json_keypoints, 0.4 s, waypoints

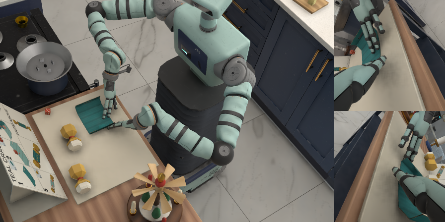R 471 -98 6, 15 -23 -96, 56 82 -11, 26, tips 47 87 63, 22 122 81, 3 131 84. L 495 110 9, 19 22 -96, -41 90 12, 25, tips 47 -87 62, 22 -120 81, 3 -129 86. Base. Camera 1045 838 1433, -43 -42 -80, -79 60 11
{"right": {"points": [452.4, -69.7, 121.2, 458.0, -116.8, 8.5, 483.7, -78.8, 3.4], "thumb": [46.6, 87.2, 62.8], "index": [21.6, 121.5, 80.5], "middle": [2.5, 130.5, 83.9]}, "left": {"points": [472.9, 84.0, 124.2, 486.1, 130.1, 12.0, 504.4, 89.7, 6.4], "thumb": [46.7, -87.4, 62.4], "index": [22.4, -120.4, 81.4], "middle": [2.9, -129.0, 85.5]}, "base": [0.0, 0.0, 0.000]}

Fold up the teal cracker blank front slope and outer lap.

{"right": {"points": [452.8, -69.6, 118.3, 458.3, -116.7, 5.8, 483.0, -80.2, 0.5], "thumb": [46.7, 87.4, 63.0], "index": [22.9, 120.6, 80.8], "middle": [4.5, 129.2, 85.2]}, "left": {"points": [472.2, 74.3, 142.9, 485.2, 120.8, 30.7, 503.7, 79.9, 25.1], "thumb": [46.7, -87.6, 62.4], "index": [22.8, -120.7, 81.0], "middle": [3.0, -128.9, 85.7]}, "base": [0.2, 0.1, 0.000]}
